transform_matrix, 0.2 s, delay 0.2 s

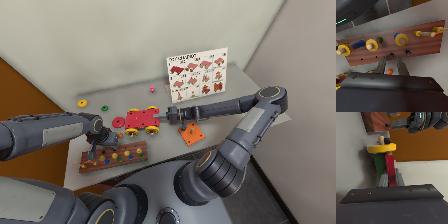R 414 -68 76, 25 96 -14, 4 14 99, 17. L 319 177 71, -1 1 -100, 35 94 0, 31. Base. Camera 41 -22 669, 54 -17 -82, -29 -96 0
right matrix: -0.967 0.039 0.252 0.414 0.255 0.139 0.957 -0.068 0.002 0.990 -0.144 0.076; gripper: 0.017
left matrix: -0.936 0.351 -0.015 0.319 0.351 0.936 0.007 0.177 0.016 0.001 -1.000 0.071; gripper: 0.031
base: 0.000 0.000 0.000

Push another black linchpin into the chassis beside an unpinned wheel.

right matrix: -0.967 0.036 0.253 0.414 0.255 0.124 0.959 -0.068 0.003 0.992 -0.129 0.077; gripper: 0.007
left matrix: -0.936 0.351 -0.015 0.318 0.351 0.936 0.007 0.177 0.017 0.001 -1.000 0.052
base: 0.000 0.000 -0.001
